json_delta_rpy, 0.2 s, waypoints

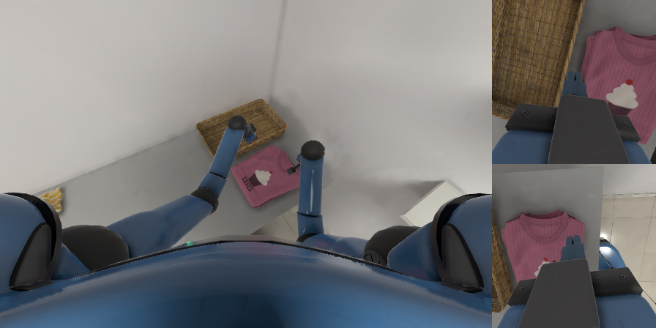R 468 -288 1024, 23 -27 -94, -78 -63 -1, 1. L 651 -32 1020, 42 -30 -86, -80 -57 -19, 2. Base. Head 0 60. Camera 97 0 1700, 50 0 -87, 0 -100 0

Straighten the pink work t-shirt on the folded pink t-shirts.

{"right": {"position": {"x": 16.8, "y": 6.5, "z": -5.6}, "rotation": {"roll": 0.0, "pitch": -0.5, "yaw": 4.3}, "grip": 0.06}, "left": {"position": {"x": -21.4, "y": 39.9, "z": -4.6}, "rotation": {"roll": 1.5, "pitch": 2.4, "yaw": 3.2}, "grip": 0.06}, "base": {"forward": -0.1, "left": 0.0, "turn_left": 0.0}}
